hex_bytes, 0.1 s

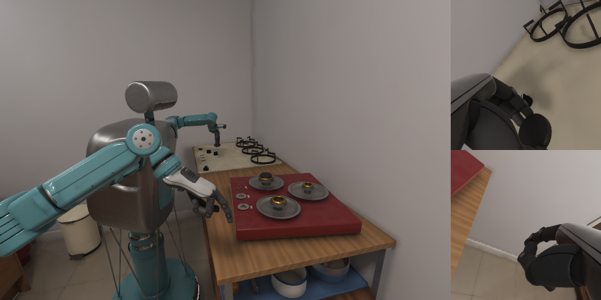R -70 297 421, 0 100 0, 97 0 -23, 0, tips 32 78 95, 29 110 121, 5 40 64. L -78 387 1440, 0 100 1, -7 1 -100, 41, tips 15 -18 124, 21 -75 125, 4 -74 125. Base. Camera 529, -1 29 96, 100 5 0

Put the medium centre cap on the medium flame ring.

800800800800800800FFF8008008008008008008008008008B68F87DF8067F88CFB88800800800800800800800800800800800800
